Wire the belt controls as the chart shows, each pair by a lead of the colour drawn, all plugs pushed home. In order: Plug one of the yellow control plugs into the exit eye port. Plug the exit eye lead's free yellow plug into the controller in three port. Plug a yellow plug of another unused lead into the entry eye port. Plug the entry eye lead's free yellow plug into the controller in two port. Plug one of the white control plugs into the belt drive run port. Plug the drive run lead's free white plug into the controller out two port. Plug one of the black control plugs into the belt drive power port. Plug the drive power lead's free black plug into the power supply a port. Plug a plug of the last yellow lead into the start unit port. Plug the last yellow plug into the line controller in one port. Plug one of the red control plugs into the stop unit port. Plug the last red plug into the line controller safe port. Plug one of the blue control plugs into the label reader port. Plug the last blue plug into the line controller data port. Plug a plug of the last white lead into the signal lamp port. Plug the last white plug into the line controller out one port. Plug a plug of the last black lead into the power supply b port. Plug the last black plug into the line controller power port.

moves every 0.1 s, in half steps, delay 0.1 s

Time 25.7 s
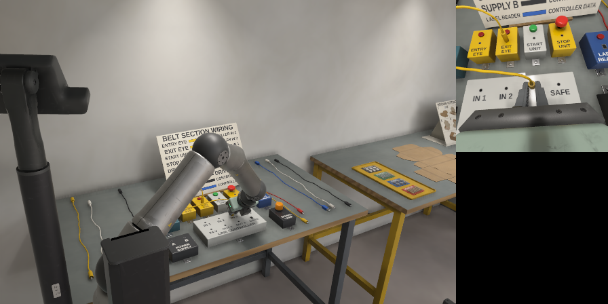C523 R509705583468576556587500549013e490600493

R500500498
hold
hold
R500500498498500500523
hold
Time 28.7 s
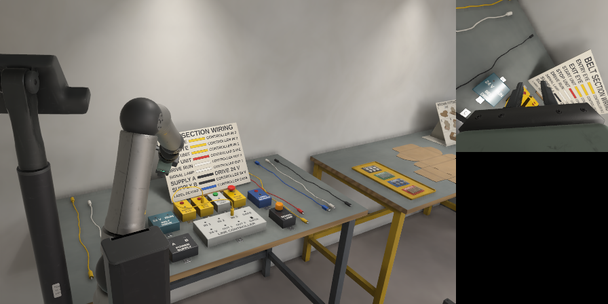C523 R433661585471573562501436577036e449571473

R393516528521456460500
R391516527521456460500
R391518527521456460500
R391520527521458460500
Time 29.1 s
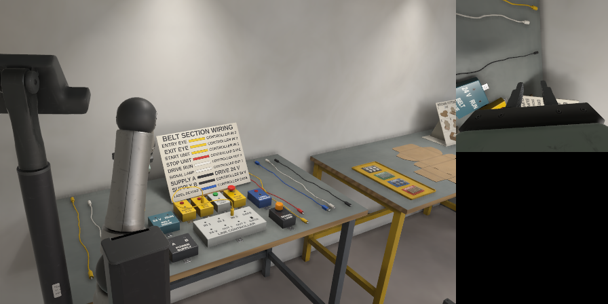C523 R409665591472572564455432558036e441574481

R391522531521458458500
R391524531521458458500
R389528531521458458500
R389532533521458460500
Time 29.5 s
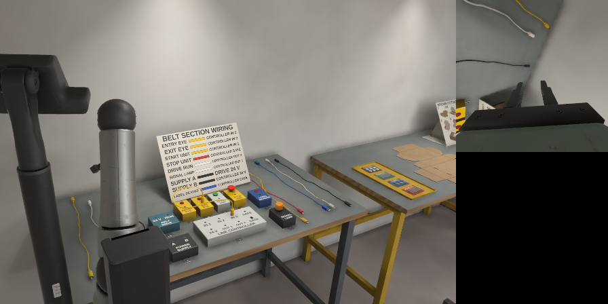C523 R385670598474570566420446526036e422579490

R391534535519462461500
R393540536517464461500
R391546535517466463500
R397554538517468465500
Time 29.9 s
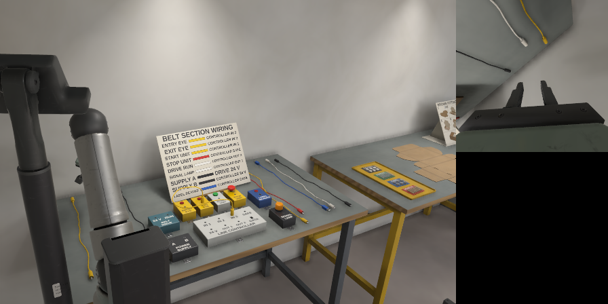C523 R360678606475569568404472493036e401591496

R403562538515472469500
R419570534512476473500
R440576527510482479500
R463568517505490488500
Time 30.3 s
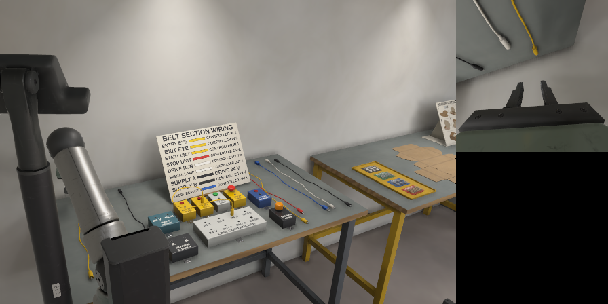C523 R340693614476567570404496471036e384608503

R483556511502496496500
R496536506
R500520502
R500508500
